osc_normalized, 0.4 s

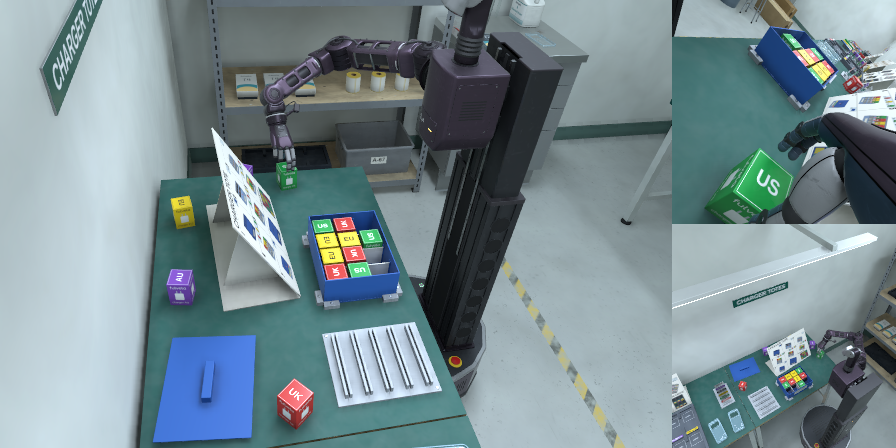R 475 -193 89, 0 3 -100, -19 98 3, 62, tips 13 1 105, 20 76 105, 5 76 105, -9 34 56, -18 33 50. Base. Camera 650 1153 998, -19 -74 -65, -98 20 6

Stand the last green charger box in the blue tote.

[0.001, -0.001, -0.085, 0.000, 0.000, 0.000, -0.25, 0.001, 0.013, 0.000, 0.000, -0.029, 0.000, 0.000, -0.033, 0.000, 0.000, 0.000, 0.000, 0.000, 0.000, 0.000, 0.000, 0.000, 0.000]
